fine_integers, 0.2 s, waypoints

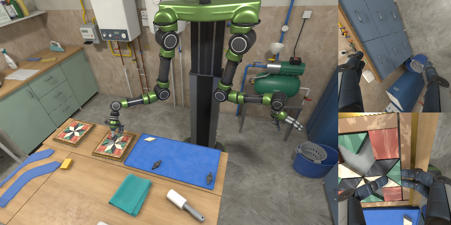R 439 -532 882, 0 0 -100, -100 -3 0, 24, tips 0 -21 129, 12 20 131, -12 20 131. L 156 584 952, 17 68 -71, -48 -58 -66, 126, tips 0 75 145, 12 -74 147, -12 -74 147. Base. Camera 1182 211 1874, -70 -30 -65, -32 94 -9
43856,-53162,88193,-22539,21846,-66,2379,0,-2112,12911,1152,1979,13078,-1151,1974,13098,15613,58385,95209,-22679,6732,411,12610,0,7517,14544,1152,-7409,14653,-1152,-7409,14653,0,0,0

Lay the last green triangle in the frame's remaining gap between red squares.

44232,-51575,89305,-22433,21904,-11,3441,0,-2712,12911,1151,2679,13078,-1151,2674,13098,15611,58377,95210,-22691,6734,405,12610,0,7519,14543,1152,-7410,14652,-1151,-7410,14652,5,-52,-3
